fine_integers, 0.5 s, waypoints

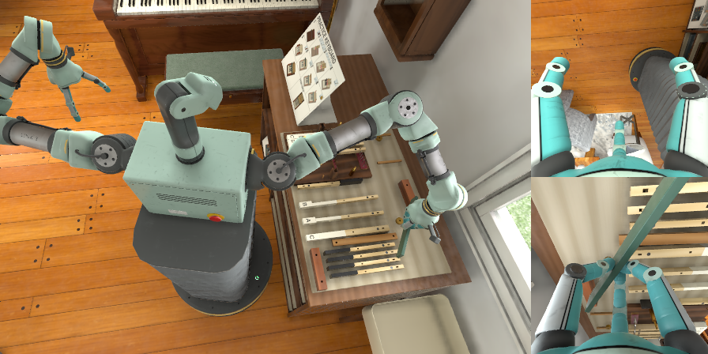R 54 -698 114, 0 0 -100, 32 95 0, 3, tips 0 -16 146, 5 4 146, -5 4 145. L 289 453 301, 0 0 -100, 64 -77 0, 142, tips 0 82 147, 71 -41 147, -71 -41 147. Base. Camera -346 -190 1082, 47 1 -88, 10 -99 5
5367,-69773,11450,-5092,-30974,-43,296,0,-1566,14626,468,408,14553,-526,396,14538,28904,45297,30060,29494,10761,-61,14210,0,8199,14658,7108,-4101,14654,-7109,-4103,14653,0,0,0

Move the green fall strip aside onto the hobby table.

3223,-77569,7878,3994,-31080,87,2884,0,1109,13011,-2470,-1374,11764,2444,-1394,11760,28906,45346,30033,29493,10718,-61,14210,0,8202,14656,7111,-4103,14652,-7111,-4104,14652,-2,1,6
